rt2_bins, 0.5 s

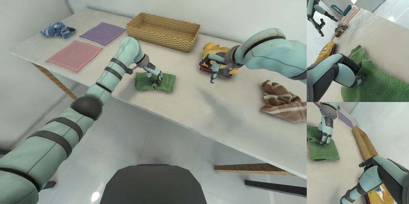R 548 -224 132, 8 2 -100, 95 29 8, 60, tips 12 -10 103, 13 89 104, 5 36 63. L 596 -6 16, 1 0 -100, 12 99 0, 6, tips 14 -33 102, 17 -52 104, 3 -52 104. Base. Head 0 45. Camera 199 -2 467, 51 0 -86, 0 -100 0

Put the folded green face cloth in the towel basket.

0 128 128 128 128 128 128 63 128 128 128 128 128 128 128 128 128 128 128 136 128 128 128 253 129 127 128 128 130 128 128 130 128 128 128 128 128 128
